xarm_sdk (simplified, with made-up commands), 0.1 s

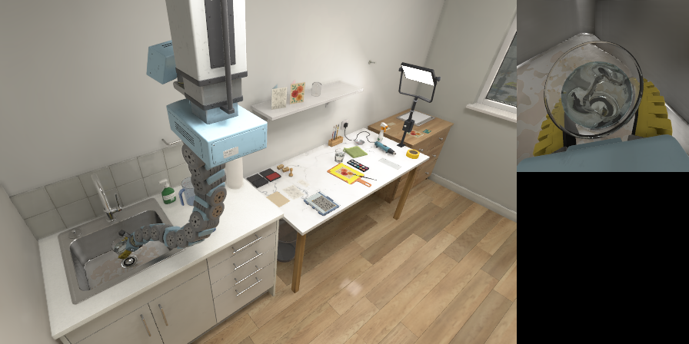R 531 375 87, 52 54 -66, 84 -48 27, 70. Base. Camera -770 379 1361, 67 -47 -58, -58 -82 0
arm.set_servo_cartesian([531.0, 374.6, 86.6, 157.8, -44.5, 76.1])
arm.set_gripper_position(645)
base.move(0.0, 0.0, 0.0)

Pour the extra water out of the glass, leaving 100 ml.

arm.set_servo_cartesian([528.7, 376.2, 99.3, 149.1, -41.5, 88.0])
arm.set_gripper_position(553)
base.move(0.0, 0.1, 0.0)
